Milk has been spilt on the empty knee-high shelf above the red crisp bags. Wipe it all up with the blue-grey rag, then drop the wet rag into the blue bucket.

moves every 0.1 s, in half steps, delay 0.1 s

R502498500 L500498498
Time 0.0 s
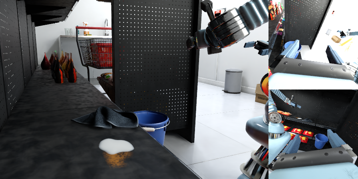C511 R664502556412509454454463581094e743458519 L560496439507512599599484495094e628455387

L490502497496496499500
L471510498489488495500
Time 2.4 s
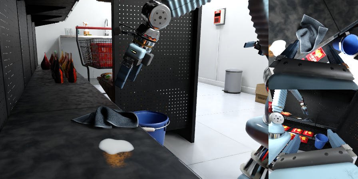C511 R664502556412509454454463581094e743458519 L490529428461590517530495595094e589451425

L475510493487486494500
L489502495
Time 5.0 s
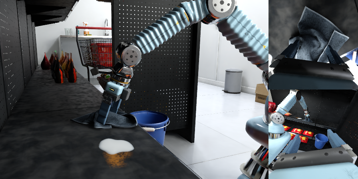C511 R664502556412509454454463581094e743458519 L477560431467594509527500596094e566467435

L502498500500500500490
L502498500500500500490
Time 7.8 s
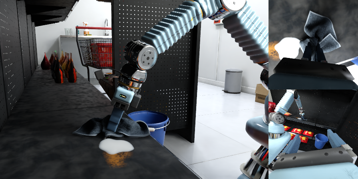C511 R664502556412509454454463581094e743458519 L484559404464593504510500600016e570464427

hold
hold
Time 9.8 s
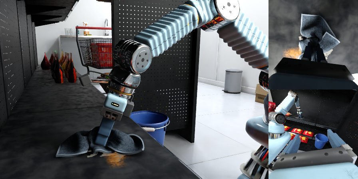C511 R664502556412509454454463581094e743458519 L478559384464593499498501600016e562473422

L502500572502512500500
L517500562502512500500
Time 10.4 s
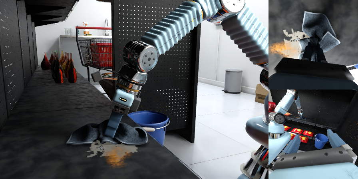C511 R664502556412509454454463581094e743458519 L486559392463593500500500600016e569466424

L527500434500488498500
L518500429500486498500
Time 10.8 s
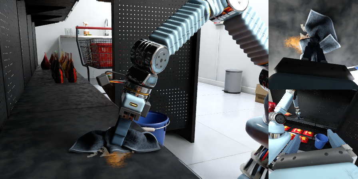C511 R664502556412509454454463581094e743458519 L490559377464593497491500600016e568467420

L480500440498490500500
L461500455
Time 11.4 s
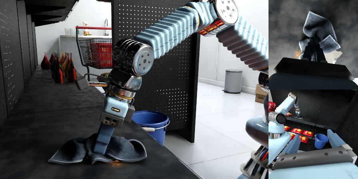C511 R664502556412509454454463581094e743458519 L477559373464593497492500600016e560478418

L469500567500512500500
L478500572500512500500
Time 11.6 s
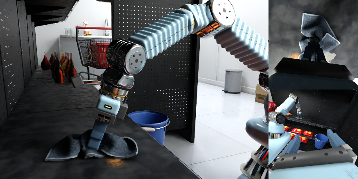C511 R663502556412509454454463581094e743458519 L474559379464593498496501600016e559478421

L490496572502512502500
L500490573502514500500
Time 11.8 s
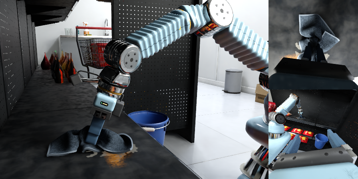C511 R663502556412509454454463581094e743458519 L472559386463593500500500600016e559477423

L509466567500512500500
L518440560500510500500
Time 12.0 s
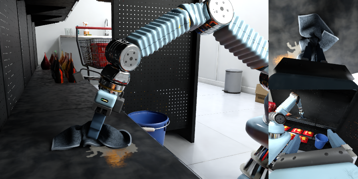C511 R663502556412509454454463581094e743458519 L473558392464593501503500600015e560475425

L524426559502510500500
L525424565502512498500
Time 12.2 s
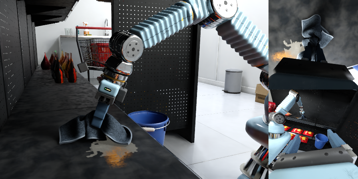C511 R664502556412509454454463581094e743458519 L475549400463593503507500600015e566468428

L522424574499514496500
L523424582499516496500
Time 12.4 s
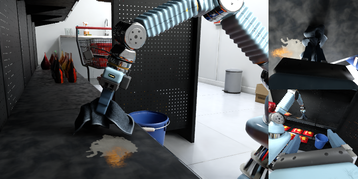C511 R664502556412509454454463581094e743458519 L478542408465593504512500599015e571463430

L526424587499518496500
L526428583499518496500
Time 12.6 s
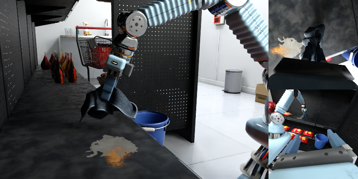C511 R664502556412509454454463581094e743458519 L480534417466594506518500598015e576459431

L522438574500516498500
L516450556502512498500
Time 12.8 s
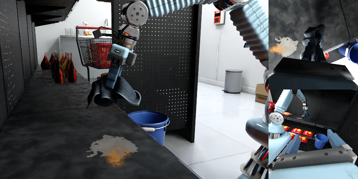C511 R664502556412509454454463581094e743458519 L483528425467594507523501597015e580456431

L511470533
hold
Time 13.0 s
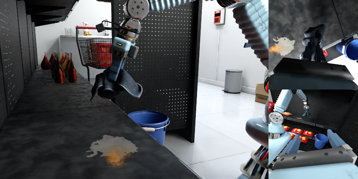C511 R664502556412509454454463581094e743458519 L484524429468594508525500597015e581455432

hold
hold
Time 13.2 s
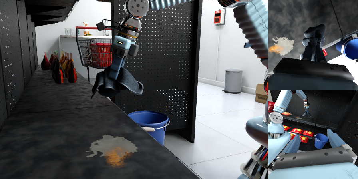C511 R664502556412509454454463581094e743458519 L484524429468594509525500597015e581455431

hold
hold
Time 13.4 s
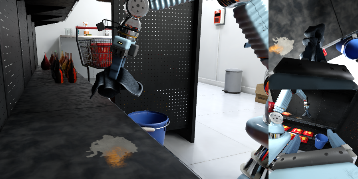C511 R664502556412509454454463581094e743458519 L484524429468594509525500597015e581455432

hold
L502496500500502500500
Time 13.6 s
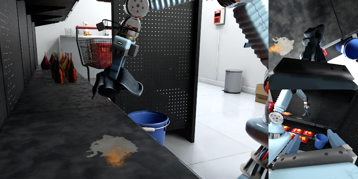C511 R664502556412509454454463581094e743458519 L484524429468594509525500597015e581455432

hold
hold
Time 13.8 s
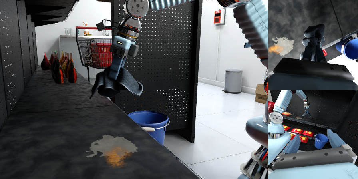C511 R664502556412509454454463581094e743458519 L484524429468594509526500597015e581455432

hold
L510502529498510500500
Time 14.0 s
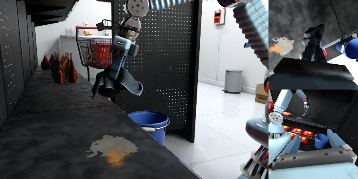C511 R664502556412509454454463581094e743458519 L484524429468594509526500597015e581455432

L519510564498518502500
L527516591498522502500
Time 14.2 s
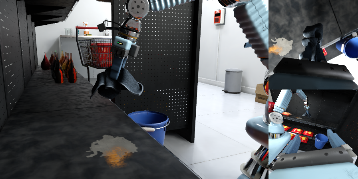C511 R664502556412509454454463581094e743458519 L485525433469594509530500596015e581455432

L530518601500526500500
L531518607500528500500
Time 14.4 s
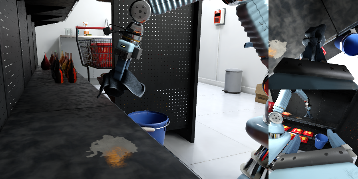C511 R664502556412509454454463581094e743458519 L488528446469594512540501592015e584453433

L531518607500528502500
L533520610500528502500
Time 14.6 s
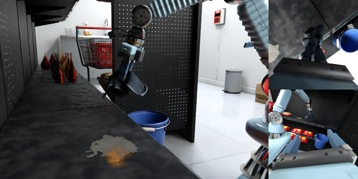C511 R663502556412509454454463581094e743458519 L491530455470594514546501589015e584453433

L533520610498528500500
L533520608498528500500e493506521
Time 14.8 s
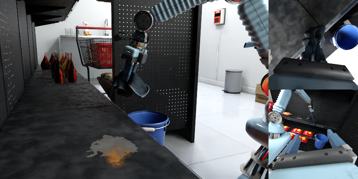C511 R664502556412509454454463581094e743458519 L495533470471594517557502582015e584453437

L533518605500526502500
L533518606500526502500
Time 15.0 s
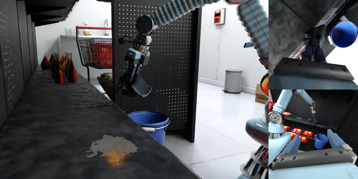C511 R664502556412509454454463581094e743458519 L498535480472594519564503577015e584454439

L533520610500528500500
L531520607500528500500
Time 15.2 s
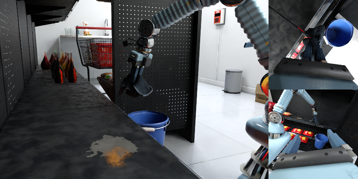C511 R664502556412509454454463581094e743458519 L502538492475594521571503570015e582455443

L531518607500528502500
L533518606500528502500
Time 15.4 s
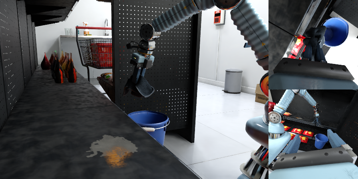C511 R664502556412509454454463581094e743458519 L505540504477594524578504563015e581456448

L533520606498528502500
L531524607498526502500
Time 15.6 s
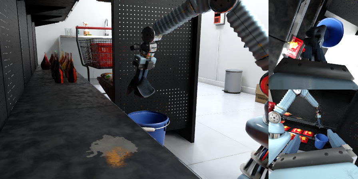C511 R664502556412509454454463581094e743458519 L508543515479594525584504555015e580459454

L530530603500526502500
L527544591500524502500
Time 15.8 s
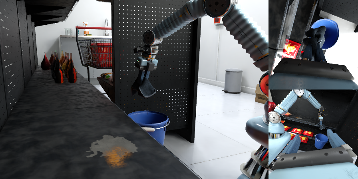C511 R664502556412509454454463581094e743458519 L511547526480594527588505547015e578462460

L525558579500520502500
L521568562500514500500
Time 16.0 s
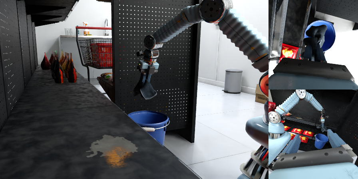C511 R664502556412509454454463581094e743458519 L514553535482594528591506540015e577466467

L515574546502510500500
L508580529
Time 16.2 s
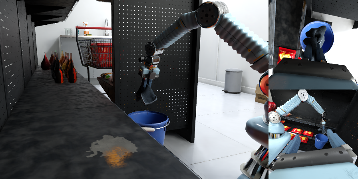C511 R664502556412509454454463581094e743458518 L515561541483594528593505537015e575471471

L506586517500504502500
L506588511e478546527
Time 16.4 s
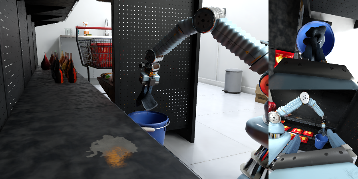C511 R664502556412509454454463581094e743458518 L516571543483594529593506536015e573475475

L503586510
L503586508
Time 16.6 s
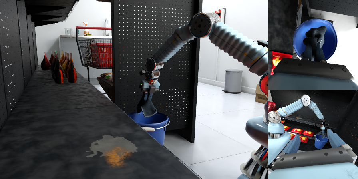C511 R664502556412509454454463581094e743458518 L516581544483594528593506535015e571480478

L503584508
L503572506
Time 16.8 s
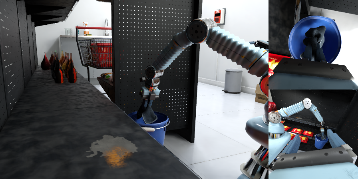C511 R664502556412509454454463581094e743458518 L517590545483594529593506535015e569485481

L503554504
L502528502
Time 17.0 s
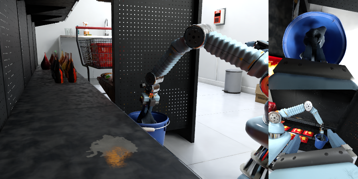C511 R664502556412509454454463581094e743458518 L517597545483594529593506536015e568489483

hold
hold
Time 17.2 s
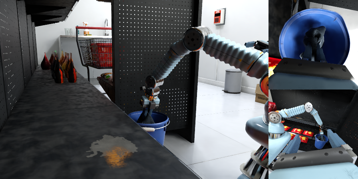C511 R664502556412509454454463581094e743458518 L517598546483594529593506536015e567490483

hold
hold
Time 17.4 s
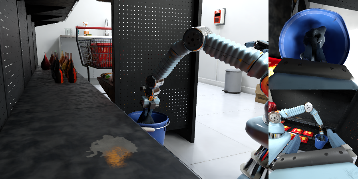C511 R664502556412509454454463581094e743458518 L517598546483594529593506536015e567490483

hold
L500496500
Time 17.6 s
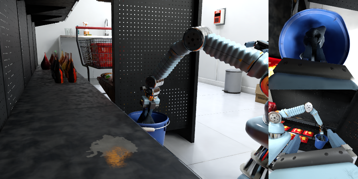C511 R664502556412509454454463581094e743458518 L517598546483594529593506536015e567490483

hold
L500496500
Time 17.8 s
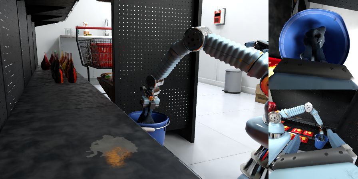C511 R664502556412509454454463581094e743458518 L517598546483594529593506536015e567490483

hold
hold
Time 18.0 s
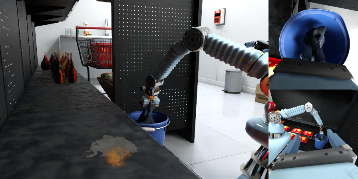C511 R664502556412509454454463581094e743458518 L517598546483594529593506536015e567490483

hold
L500496500500500500540
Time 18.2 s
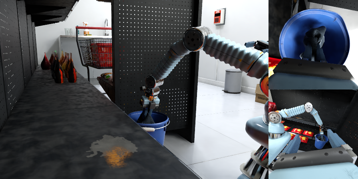C511 R664502556412509454454463581094e743458518 L517598546483594529593506536015e567490483

L500496500500500500540
L500496498500500500540
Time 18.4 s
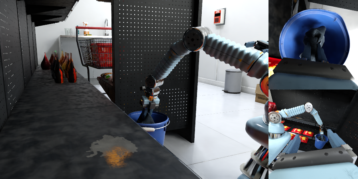C511 R664502556412509454454463581094e743458518 L517598546483594529593506536027e567490483

L500496498500500500540
L500496500500500500540
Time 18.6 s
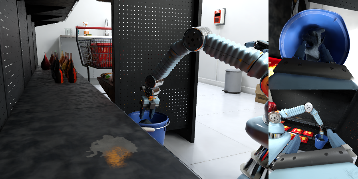C511 R664502556412509454454463581094e743458518 L517598546483594528593506536062e567490483

L502496500500500500531
hold
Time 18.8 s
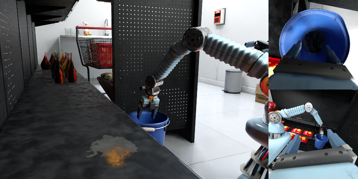C511 R664502556412509454454463581094e743458518 L517598546483594528593506536091e567490483

hold
L503480495
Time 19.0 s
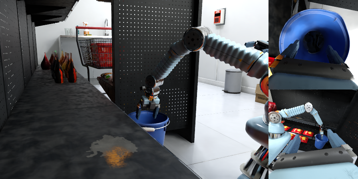C511 R664502556412509454454463581094e743458518 L517598546483594528593506536093e567490483

L511450488
L518422483
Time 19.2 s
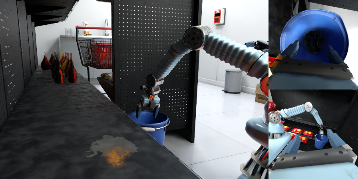C511 R664502556412509454454463581094e743458518 L518594545483594529593506536093e569487482

L521402479
L525394476e528428456
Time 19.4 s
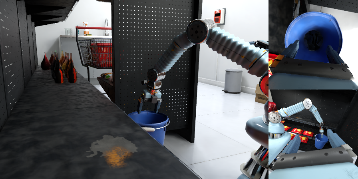C511 R664502556412509454454463581094e743458519 L520584542483594529593506536093e572479478

L525394476
L519408479
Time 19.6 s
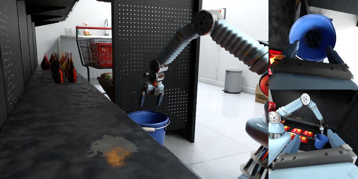C511 R664502556412509454454463581094e743458519 L522573540483594529593506536093e575471473

L516428484
L511456488
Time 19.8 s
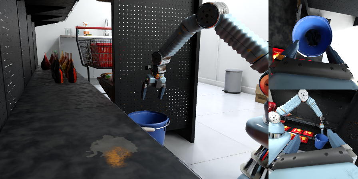C511 R664502556412509454454463581094e743458519 L524565538483594529593506536093e578467469

L505480493
hold
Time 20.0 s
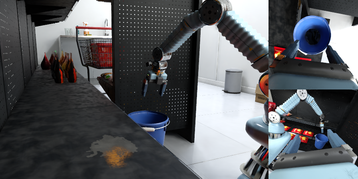C511 R664502556412509454454463581094e743458519 L525563538483594529593506536093e578466469

L500496500
hold
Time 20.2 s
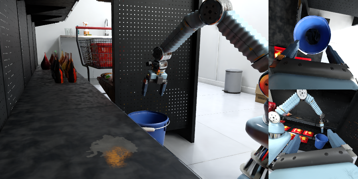C511 R664502556412509454454463581094e743458519 L525563538483594528593506536093e579465468

hold
hold
